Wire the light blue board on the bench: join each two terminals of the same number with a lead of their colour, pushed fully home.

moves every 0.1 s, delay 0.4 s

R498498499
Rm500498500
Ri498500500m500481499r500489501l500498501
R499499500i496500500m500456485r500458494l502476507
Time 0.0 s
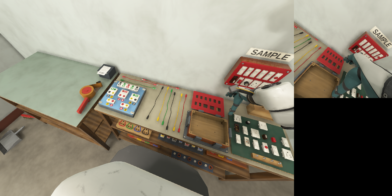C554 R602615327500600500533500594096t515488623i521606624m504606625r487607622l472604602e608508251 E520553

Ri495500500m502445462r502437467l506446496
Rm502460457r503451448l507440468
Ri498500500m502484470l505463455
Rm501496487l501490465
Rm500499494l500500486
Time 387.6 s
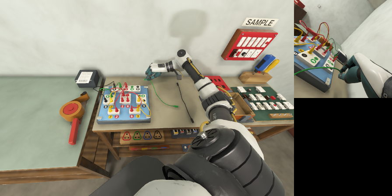C550 R506617388446584501416446494000t514537626i516553626m507544566r490542559l478540553e577589317 E462546

R472491498481507484500
R470499499481507484500
R470508500483507484500
R472515499486507485500
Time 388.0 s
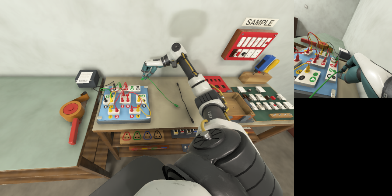C550 R500611385458588477409461516000t514537626i516552626m507544566r490542559l478540553e569591321 E462546

R478516498492504490500
R484513497
R493507498500500499500
R498502498
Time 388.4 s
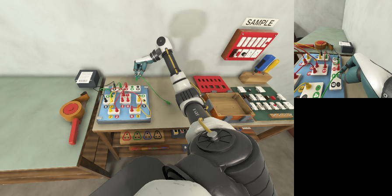C550 R489610384475586456406489532000t514537626i516552626m507544566r490542559l478540553e547594326 E462546

R500498499
hold
hold
hold
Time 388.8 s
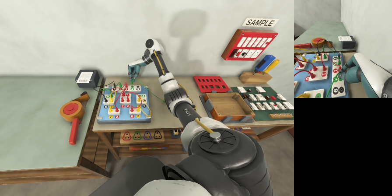C550 R482617383481585450407500536000t514537626i516552626m507544566r490542559l478540553e537595326 E462546

R499500499496500496500
R498503500492500493500
R497504499494500494500
R499504499
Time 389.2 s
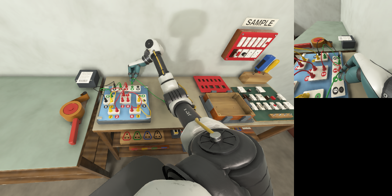C550 R482617384481585450407500536000t514537626i516552626m507544566r490542559l478540553e537595327 E462546

R500504498
R501504498
R500502498
hold
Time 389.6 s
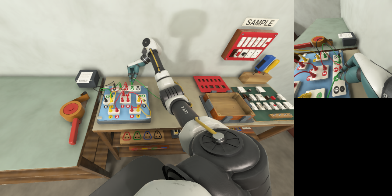C550 R481618384487582444407509536000t514537626i516552626m507544566r490542559l478540553e532592328 E462546

hold
hold
R500503499t501515495i502488495m500500498r500501499l500501499
R500507499t501516495i502487495m500501498r500501498
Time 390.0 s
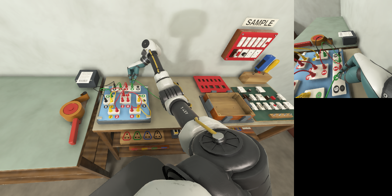C550 R481620384487582444407510536000t514537626i516552626m507544566r490542559l478540553e531593328 E462546

R500507499m500501498r500501498l500501498
R500506499
R501507499
R501508499
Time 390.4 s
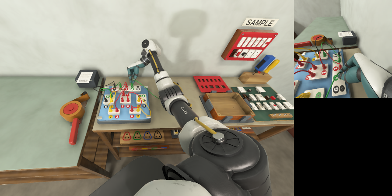C550 R481621384487582444407510536000t515537626i516552626m507544566r490542559l478541553e531593328 E462546

R501509499
R501511499
R501512499
R501513499
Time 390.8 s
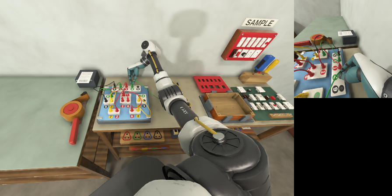C550 R481622385487582444407509536000t515537626i516553626m507545564r490543557l478542551e530593329 E462546

R501513498t498513496i502490497
Rm500499501r500499501l501500501
hold
Ri501491497m500499502r500499502l501499502
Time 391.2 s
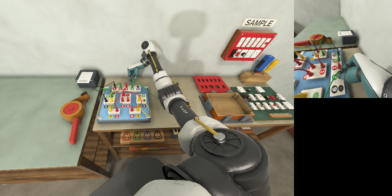C550 R481623386486582445407509536000t518537626i516552626m507545564r490543557l478542551e529592330 E462546

hold
R500505498
R500502498
R500500498r500500499
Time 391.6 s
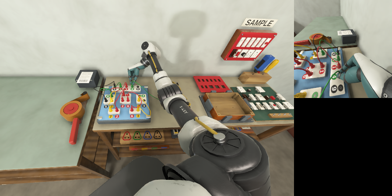C550 R481624386487582444407509536000t520535626i518551626m507544565r490542558l478541552e529592329 E462546

R500498498
R500497498i501491497m500501499l500501499
R500497498r500501499
Rt498510496i501495498m500500501r500500501l500500501
Rt498503498i500504500m500499505r500498503
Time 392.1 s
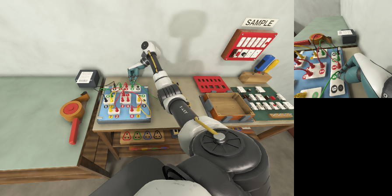C550 R481624386487582444407510535000t519535626i517551625m507544566r490542559l479541553e529592329 E462546

Rt498497498i499510500m500498508r500499504l500499504
Rt498497499i499511500m500500507r500497504
Ri499509498r500498503
Ri499504500r500499503l500500502
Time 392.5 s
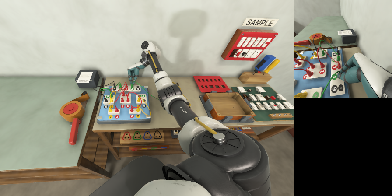C550 R481623385487582444407510536000t518536626i517551625m507545565r490542558l478541552e530592328 E462546

hold
R500496499
R500488502i500499500r500501501l501500501
R502478505r500501501
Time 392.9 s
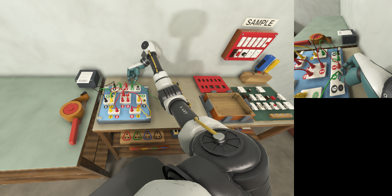C550 R481623385487582444407510536004t515533624i516561625m507544574r490539563l478540556e530592328 E462546

R505468504504503497500
R509463500507506493500l500499501
R512464495511509490500
R513468491515511488500
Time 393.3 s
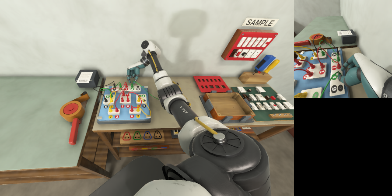C550 R481622386487582444407510536005t515532624i515562626m507544574r490539565l478540558e530591329 E462546

R516473487517513487500
R518477484518515487500
R521482482519516488500
R522486481520516488500
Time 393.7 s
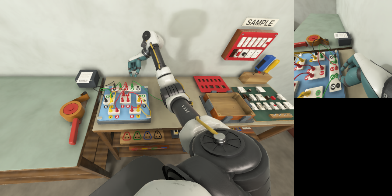C550 R485609387490588453411514544005t515532624i515561626m507544574r490540566l478539559e533591329 E462546

R523491480520516489500
R524495480520516490500
R525497480520517491500
R526499481520518492500
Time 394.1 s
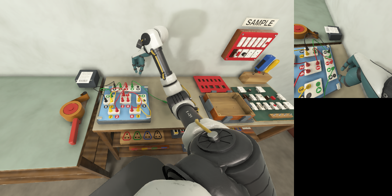C550 R493600383500598479426514566005t515532624i515561626m507544574r490540566l478539559e543599324 E462546

R528500480519519492500
R529501480517520492500
R531505479514522492500
R533510479511525492500
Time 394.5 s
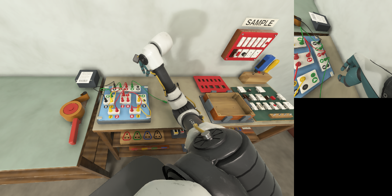C550 R504598376512599507446501584005t515532624i515561626m507544574r490540566l478539559e549608315 E462546

R530518481506526492500
R526527484502527492500
R519536490498528493500
R513540494496527493500
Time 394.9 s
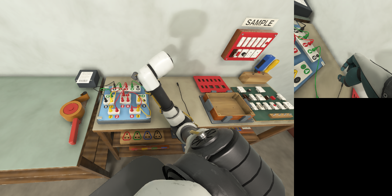C550 R517599369527593526472482594005t515532624i515561626m507544574r490540566l478539559e547620302 E462546

R510542496492526495500
R509539497490524497500
R508532498491517499500
R506524497495508500500
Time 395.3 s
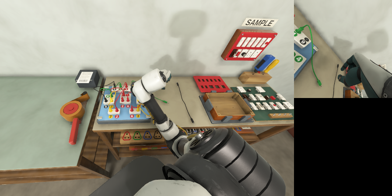C550 R529609362544588517507478597005t515532624i515561626m507544574r490540566l478539559e541628289 E462546

R504513497498503501500
R501503498
hold
hold
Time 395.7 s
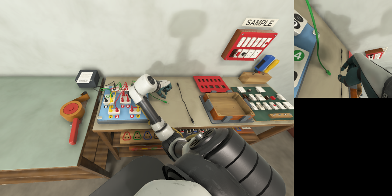C550 R534625360550586491538488592005t515532624i515561626m507544574r490540566l478539559e538628287 E462546

hold
hold
hold
R498506501500496499500
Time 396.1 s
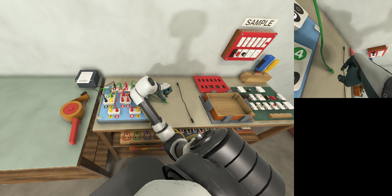C550 R535629360549586488540490591005t515532624i515561626m507544574r490540566l478539559e539629287 E462546

R497514503500492499500
R496518503499491499500
R496516503500491500500
R496514502
R497511501
R498507501
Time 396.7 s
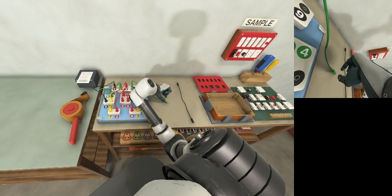C550 R534632361550586490535490593005t515532624i515561626m507544574r490540566l478539559e540629285 E462546

R499503500
hold
R500500499
Rt500505500i501494500
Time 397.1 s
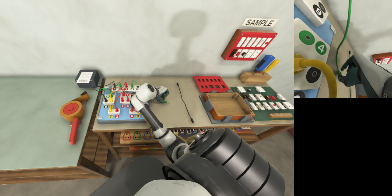C550 R532639363551586494528490596005t515532624i515561626m507544574r490540566l478539559e541631281 E462546

hold
Rt500505500i501494500
Rt500505500i501494500
Rt500505500i501495500
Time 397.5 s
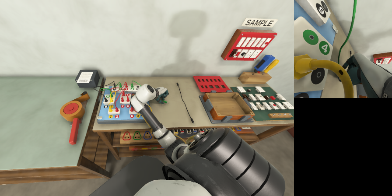C550 R532640363551586494528490596005t515532624i515561626m507544574r490540566l478539559e541631281 E462546

Rt500503499i500496499
Rt501507498i501492498m500500498r500500498l501500498
R499498500i501492498m500500497r500500497
R499497500m500500497r500500497l501500497
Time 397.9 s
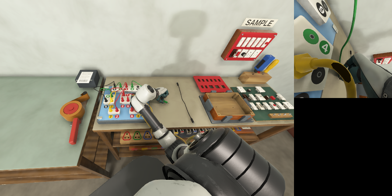C550 R532640363551586494528490596000t515537625i516555626m507544574r490540566l478539559e541631281 E462546

R500495500m500500497r500501497
R500492499
R499486499
R499483499m500500499r500501499l500501499
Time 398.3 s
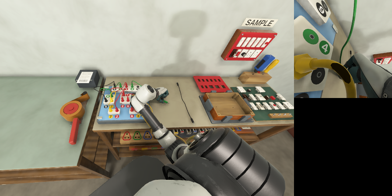C550 R532640363551586494528490596000t515538625i517553626m507544572r490540564l479539558e541631281 E462546

R500488499
R500494499
hold
hold
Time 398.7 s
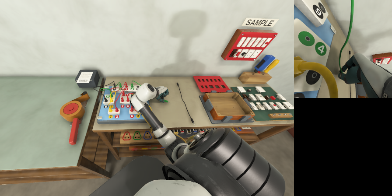C550 R532637363551586494528490596000t515538625i517552626m507544569r490541562l479539556e541630282 E462546

R499490499
R499483498
R499485499
hold
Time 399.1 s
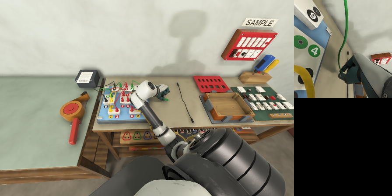C550 R533634363551586494528490596000t515538625i517552626m507544569r490541561l479540555e540630283 E462546

hold
hold
R500512499
R500524499
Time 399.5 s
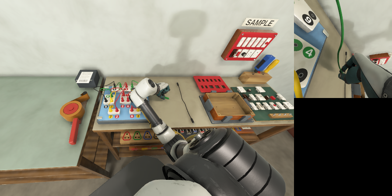C550 R532630363551586494528490596000t515538625i517552626m507544569r490541561l479540555e540629285 E462546

R500523498
R500512498
R500504499t500504498i500498499m500500501r500499501l500500501
Rt500499499i499504500m500499504r500500502l500499503
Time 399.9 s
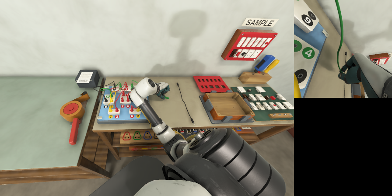C550 R532632363551586494528490596000t515538625i517552626m507544569r490541561l479540555e540629284 E462546

Rt500496499i498509500m500500505r500501503l500498503
Rt501496500i499511500r500500503l501499503
Ri499508499l500500502
Rt500498500
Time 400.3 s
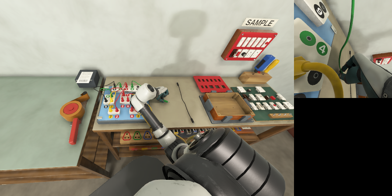C550 R533639363551586494528490596000t515537625i517552626m507544569r490541561l479540555e541631281 E462546

Ri500501500r500499501
hold
R500491499
R500484498
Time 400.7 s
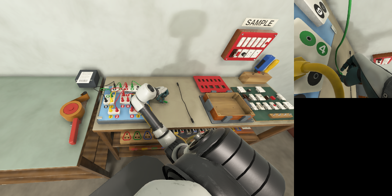C550 R533639363551586494528490596004t515533625i516561625m507544574r490541565l479539559e541630281 E462546

R503480496
R505482494
R504488495
hold
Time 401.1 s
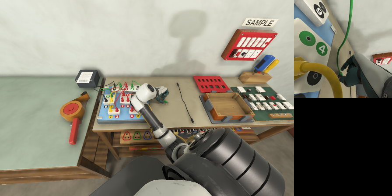C550 R533638363551586494528490596006t515532624i516562625m507544574r490540566l478539559e541630281 E462546

hold
hold
hold
hold
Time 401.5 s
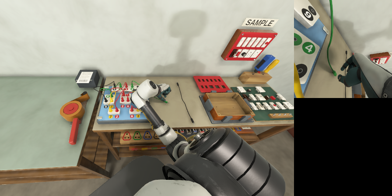C550 R534632362551586494528490596006t515532624i516562625m507544574r490540566l478539559e542630284 E462546

R500498499
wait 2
R500503499503499502500
R500508499507499503500
R500511498509499504500
R499510498509499504500
R499510499
R498509501502500501500
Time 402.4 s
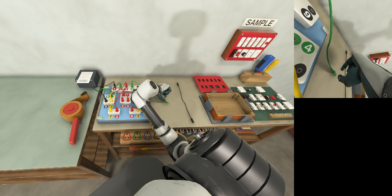C550 R534632362550586496527489596006t515532624i516562625m507544574r490540566l478539559e543630283 E462546

R498507502
R499503501
hold
R499499499
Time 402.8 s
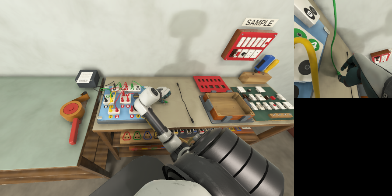C550 R534637362546589506527480594006t515532624i516562625m507544574r490540566l478539559e547631277 E462546

Rt500505500i500495500
hold
Rt500505500i500495500
Rt500502499i500497499
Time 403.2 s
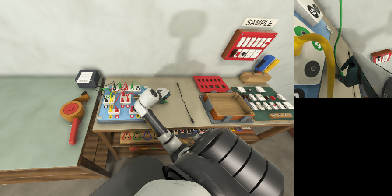C550 R534640363546589506527480594006t515532624i516562625m507544574r490540566l478539559e547631276 E462546

Rt501504499i501495499m500499498r500500498l501500498
R500498499m500500497r500500497
R500497499m500500497l501500497
R500495499t500504499i500496499m500500497r500501498
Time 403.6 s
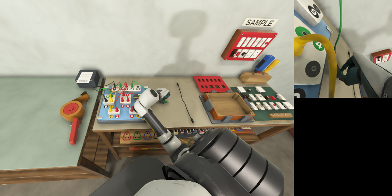C550 R533640363546589506527480594000t515536624i516558626m507544574r490540566l478539559e547631276 E462546

R500491499r500501498l500501498
R499486499m500500498
R499484499
R500488499
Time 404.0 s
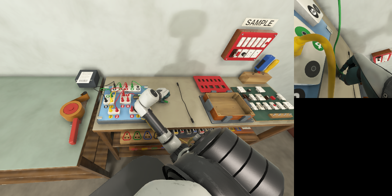C550 R533640363546589506527480594000t515537624i516556626m507544571r490540563l479539557e547631276 E462546

R500494499
hold
hold
R496489499499496500500
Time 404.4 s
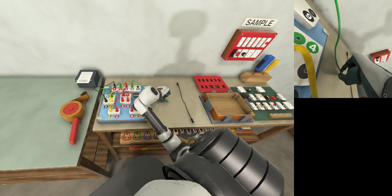C550 R533635363546589506527480594000t515537624i516555626m507544569r491541561l479540555e546631278 E462546

R493478499498492501500
R491470498496484501500
R491468498494477500500
R490468498493474499500
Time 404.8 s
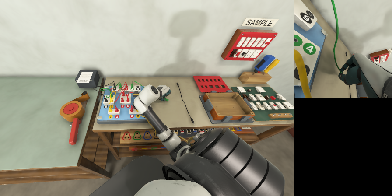C550 R534634363546589506527480594000t515537624i516555626m507544568r491541561l479540555e546631278 E462546

R490472500491474500500
R487478504489475501500
R484484508487476502500
R482488509486479503500
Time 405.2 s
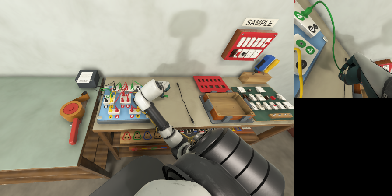C550 R530624363543590510506485599000t515537624i516555626m507544568r491541561l479540555e549629283 E462546

R482489509484482504500t501505498i501495498r499500499l500500499
R484489507483484506500t501506498i501494498m500500499
R486487504482486507500t501507498i501494498m500500498r500501498l500500499
R488484500480488508500r500501498l500501499
